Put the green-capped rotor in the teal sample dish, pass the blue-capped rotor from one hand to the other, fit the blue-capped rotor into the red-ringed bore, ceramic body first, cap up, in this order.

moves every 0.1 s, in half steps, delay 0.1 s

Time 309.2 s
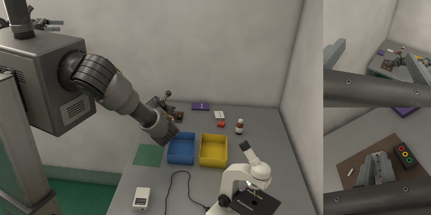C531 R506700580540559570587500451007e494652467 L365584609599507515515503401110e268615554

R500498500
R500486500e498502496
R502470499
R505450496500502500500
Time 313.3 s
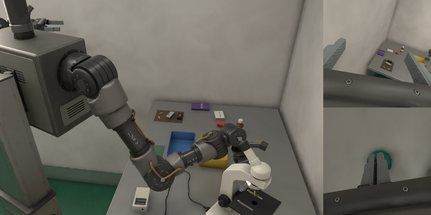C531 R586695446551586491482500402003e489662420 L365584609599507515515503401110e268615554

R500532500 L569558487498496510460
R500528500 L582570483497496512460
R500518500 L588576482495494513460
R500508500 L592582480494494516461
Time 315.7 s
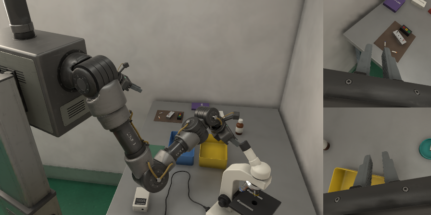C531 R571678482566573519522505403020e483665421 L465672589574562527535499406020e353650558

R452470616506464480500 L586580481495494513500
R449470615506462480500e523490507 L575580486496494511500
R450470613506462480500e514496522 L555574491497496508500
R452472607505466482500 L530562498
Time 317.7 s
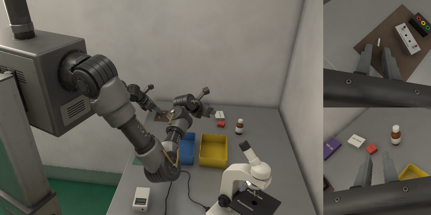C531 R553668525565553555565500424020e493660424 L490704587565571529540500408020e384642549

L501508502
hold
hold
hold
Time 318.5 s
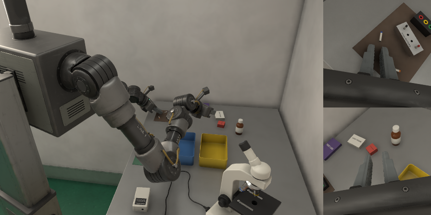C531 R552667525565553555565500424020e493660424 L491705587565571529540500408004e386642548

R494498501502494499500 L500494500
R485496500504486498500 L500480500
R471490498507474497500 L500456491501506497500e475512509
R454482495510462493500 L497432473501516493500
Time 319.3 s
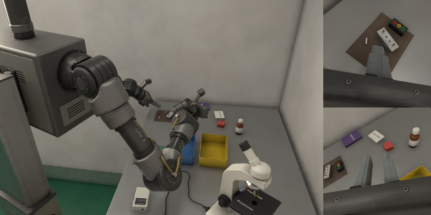C531 R541663523545544577586502449020e494657410 L489690579574565518524499403000e375646553

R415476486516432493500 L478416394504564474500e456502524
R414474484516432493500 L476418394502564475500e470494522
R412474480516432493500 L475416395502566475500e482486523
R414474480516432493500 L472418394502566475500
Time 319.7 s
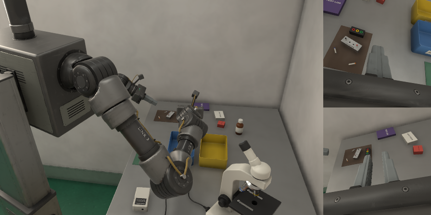C531 R525659521510535593599500490020e501648397 L485675559584552487484502401000e366647557

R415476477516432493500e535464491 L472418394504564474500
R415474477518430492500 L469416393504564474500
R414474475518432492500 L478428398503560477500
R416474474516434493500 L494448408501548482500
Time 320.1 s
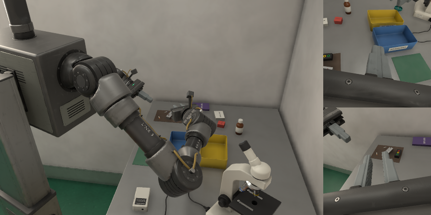C531 R509654516470525592594494533020e507641394 L480659539580540454447510416000e365643562

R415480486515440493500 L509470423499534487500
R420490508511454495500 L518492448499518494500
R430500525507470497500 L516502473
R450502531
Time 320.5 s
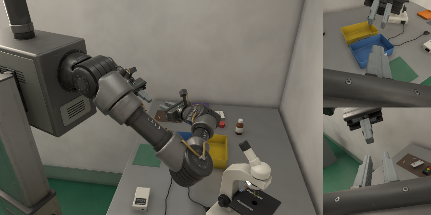C531 R493651514438519576575485564020e515636400 L481652525570533437430516431000e372639562

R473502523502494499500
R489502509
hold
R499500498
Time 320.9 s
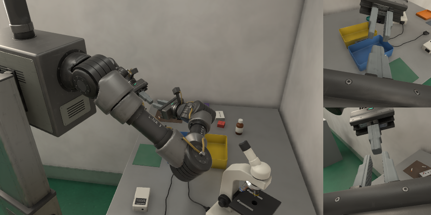C531 R486651518433518572571484569020e515639407 L481653523570533436429517431000e373639561

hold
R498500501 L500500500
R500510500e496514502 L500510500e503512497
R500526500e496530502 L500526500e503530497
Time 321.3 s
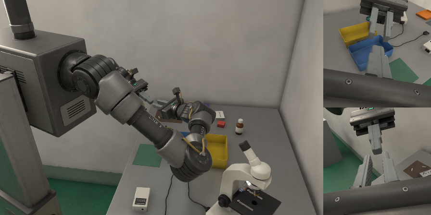C531 R486651518433518572571484569020e515639407 L482653523570533436429516431000e373639561

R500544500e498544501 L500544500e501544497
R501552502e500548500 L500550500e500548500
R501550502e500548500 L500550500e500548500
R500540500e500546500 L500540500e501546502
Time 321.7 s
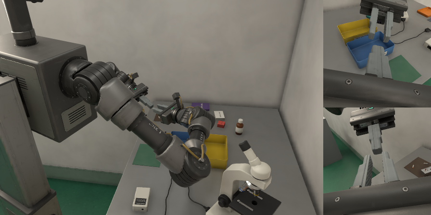C531 R486658518433518572571484569020e515646407 L482660523569533436429516431000e373646561

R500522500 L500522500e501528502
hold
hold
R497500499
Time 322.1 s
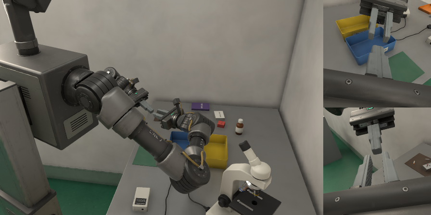C531 R486664518433518572571484569020e515652407 L482665523570533436429516431000e373652561

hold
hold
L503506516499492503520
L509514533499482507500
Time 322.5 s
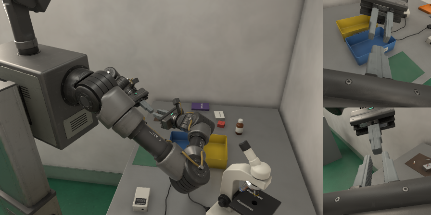C531 R486664518433518572571484569020e515652407 L482665523570533436429517431000e373652561

R500500500 L512524560498466514500
L517530582497454519500
L520538603496444521500
L522542613495438524500
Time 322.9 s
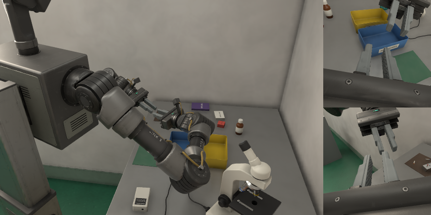C531 R486664518433518572571484569020e515652407 L484669533578538450442510419020e370654561

L522546617496434526500e499514487
L520546618497434528500e509508485
L520546616497434528500
L518546617496432526500
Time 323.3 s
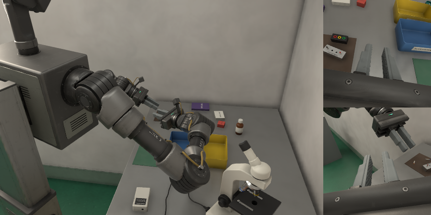C531 R486664518433518572571484569020e515652407 L488677555584551482478501402020e369656559

L515544616496434526500
L512548615496434526500
L512552600497444523500
L510558576497456519500
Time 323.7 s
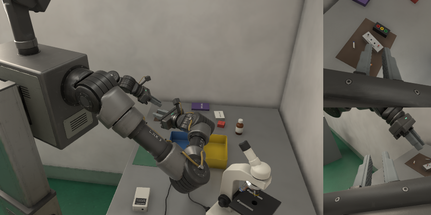C531 R486664518433518572571484569020e515652407 L491686577575564515521498402020e376653558

L507552545500474511500
L505540522
L502524505501496502500
hold
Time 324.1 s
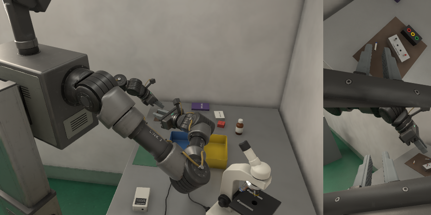C531 R486664518433518572571484569020e515652407 L493696587565571528540500409020e383650556

hold
hold
L509510500
L515522504502502499500
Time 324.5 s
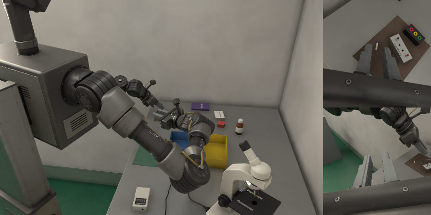C531 R486664518433518572571484569020e515652407 L493697588564571529541500409020e383650555

L523532507
L524534509
L519528507
L511520504
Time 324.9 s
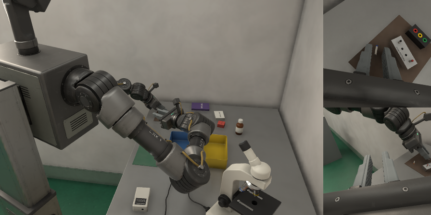C531 R486664518433518572571484569020e515652407 L497703589565571529540500408020e389647553

L503512503
L501510502
L500506500
hold
